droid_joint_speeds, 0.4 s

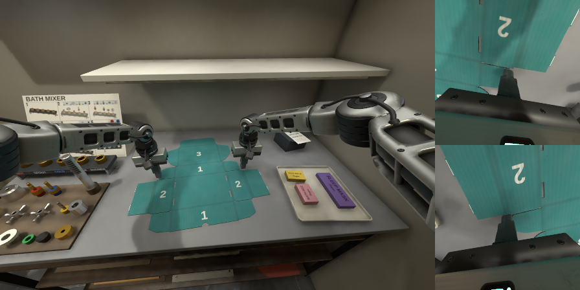R joints 92 24 -122 64 -71 62 -145, 552 -186 829, 0 3 -100, 0 100 3, 0. L joints 91 23 -119 63 -74 64 -144, 553 174 829, -1 -3 -100, 0 100 -3, 0. Torso joints 407. Base. Head -8 38. Camera 125 -12 1293, 78 -11 -62, -14 -99 0

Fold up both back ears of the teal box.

[-0.05, -0.05, 0.02, -0.22, 0.03, 0.08, -0.15, 1.00, -0.04, -0.02, 0.02, -0.20, 0.01, 0.06, -0.16, 1.00, 0.000, 0.000, 0.000, 0.000, 0.00, 0.00]
